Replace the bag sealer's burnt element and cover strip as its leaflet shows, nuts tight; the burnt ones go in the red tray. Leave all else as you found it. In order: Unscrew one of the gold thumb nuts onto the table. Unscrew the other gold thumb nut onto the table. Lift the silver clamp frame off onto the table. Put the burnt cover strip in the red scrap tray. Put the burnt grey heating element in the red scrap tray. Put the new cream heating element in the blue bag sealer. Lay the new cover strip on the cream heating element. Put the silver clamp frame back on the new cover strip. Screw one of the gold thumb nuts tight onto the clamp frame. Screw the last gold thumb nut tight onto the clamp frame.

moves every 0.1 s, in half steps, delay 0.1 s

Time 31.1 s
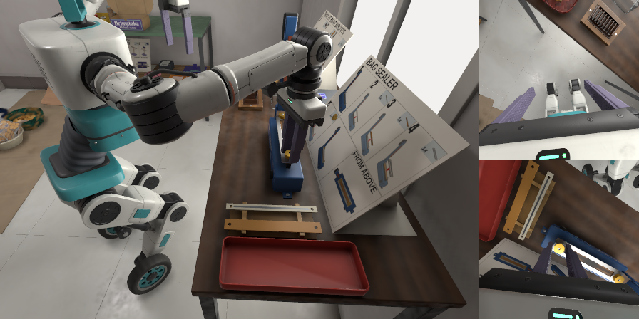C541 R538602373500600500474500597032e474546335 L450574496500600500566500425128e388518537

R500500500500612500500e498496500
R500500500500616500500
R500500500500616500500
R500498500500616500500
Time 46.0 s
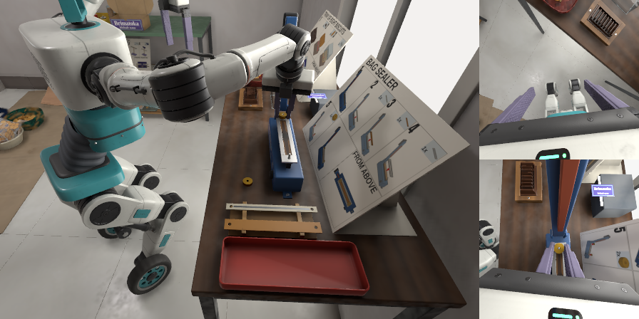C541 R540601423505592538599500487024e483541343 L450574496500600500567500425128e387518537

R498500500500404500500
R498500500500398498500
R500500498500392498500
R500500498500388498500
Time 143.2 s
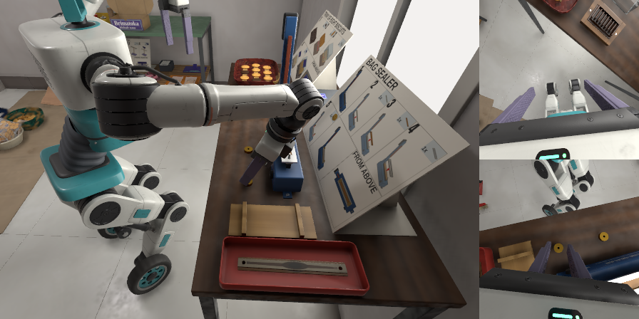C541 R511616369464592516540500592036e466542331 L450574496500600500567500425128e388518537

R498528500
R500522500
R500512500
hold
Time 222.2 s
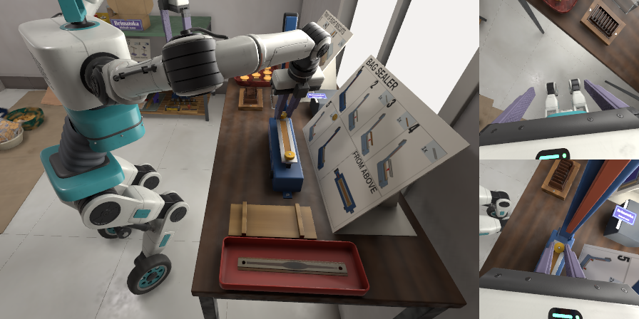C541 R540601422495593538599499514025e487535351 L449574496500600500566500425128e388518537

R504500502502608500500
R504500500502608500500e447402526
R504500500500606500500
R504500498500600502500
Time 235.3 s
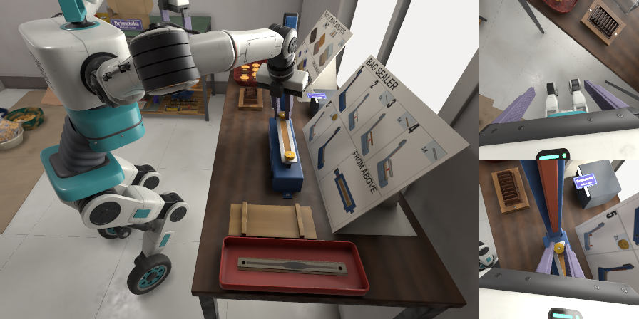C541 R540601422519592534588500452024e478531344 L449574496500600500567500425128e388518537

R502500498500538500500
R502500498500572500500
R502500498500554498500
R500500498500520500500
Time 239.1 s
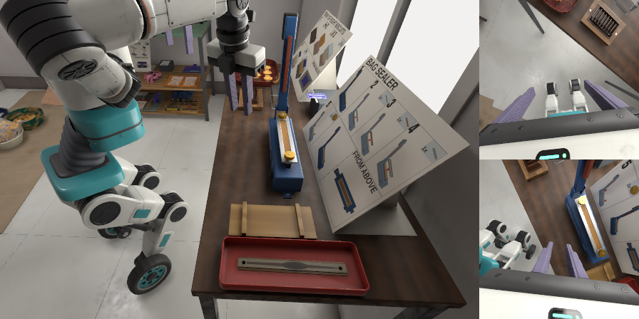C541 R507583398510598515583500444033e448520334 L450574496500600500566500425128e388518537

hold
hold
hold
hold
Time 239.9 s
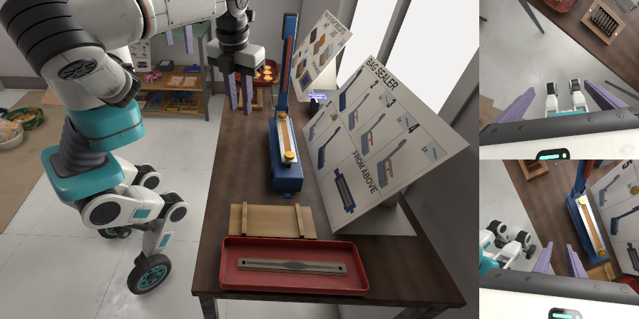C541 R506583399510598515583500444033e448520334 L450574496500600500566500425128e388518537

done
